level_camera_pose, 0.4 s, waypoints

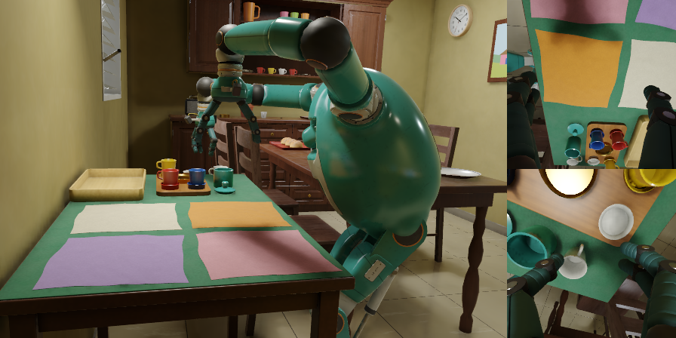R -175 208 1540, -1 100 1, -64 -2 76, 68, tips 0 -43 145, 12 42 146, -12 42 146. L -60 103 1043, 0 100 0, -97 0 -23, 126, tips 0 75 145, 12 -74 147, -12 -74 147. Base. Camera 1105, 1 17 98, 100 -4 0
R456552635499600501436498576068t500500500i500500500m500500500 L485526511500600500403500477126t500500500i500500500m500500500 B500500500

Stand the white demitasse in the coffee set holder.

R469555636499600501427499569068 L485526511500600500403500478126
